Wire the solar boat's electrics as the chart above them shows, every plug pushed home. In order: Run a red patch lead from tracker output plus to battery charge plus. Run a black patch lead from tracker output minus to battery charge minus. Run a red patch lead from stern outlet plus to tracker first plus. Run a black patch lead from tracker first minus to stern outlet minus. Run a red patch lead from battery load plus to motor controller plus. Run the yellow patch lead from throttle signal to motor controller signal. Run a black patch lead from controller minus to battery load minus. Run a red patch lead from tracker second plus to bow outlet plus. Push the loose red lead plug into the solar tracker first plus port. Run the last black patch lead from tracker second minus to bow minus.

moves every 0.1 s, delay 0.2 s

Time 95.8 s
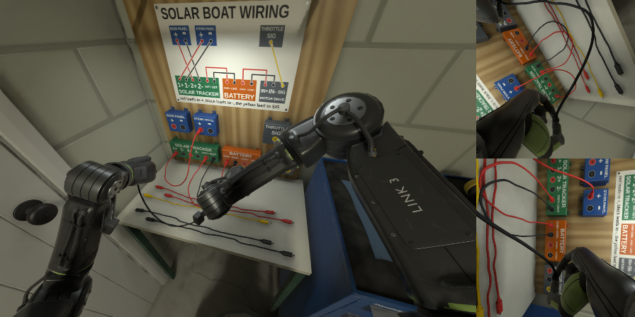C539 R505607346567566536462489592003t518534606i519558608m506545563r490543556l478541551e546533310 L416590343429539559429456444003t518466606i519442609m506455563r490457556l478458551e403614267 E498539

R476486521503482501500 L505521529495514510500t501492496i502508495
R475486521503482502500 L505522528495515510500t501491496i502509495
R476485521503483502500 L504522529495515510500i501510494
R477486521503483502500 L504521529495514510500e502495510
R476486521503482502500 L505520529495514510500e504495512
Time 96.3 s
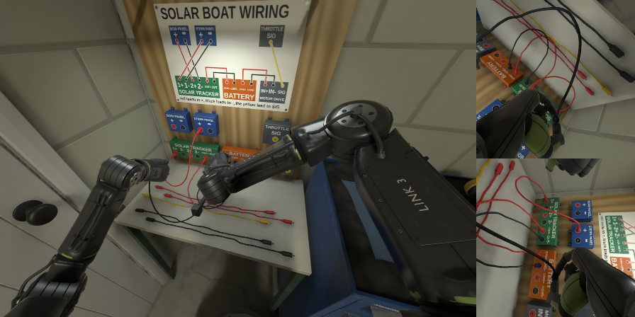C539 R490600358549564559434484573003t518534606i520558608m506545563r489543556l478542551e551536311 L419601359440533573428437469003t518466606i519442609m506455563r490457556l478458551e400611268 E498539

R476486521502482502500 L506521529495515510500t501490495e504493514
R477486522502482502500 L505521529495515510500e505492515
R477485522503482502500 L505521529495515510500
R477486522503482502500 L505520529495514510500
R481488523502484502500e498503501 L505518529495513509500
